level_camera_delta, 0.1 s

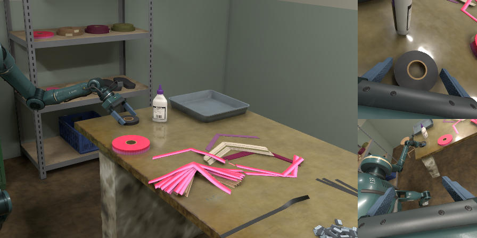R -802 297 1297, 54 55 64, 60 28 -75, 110. L -209 686 1793, 71 66 -24, -31 -1 -95, 110. Camera 705, 1 36 93, 100 -3 0

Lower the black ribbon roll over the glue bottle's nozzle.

L500500500500500500470
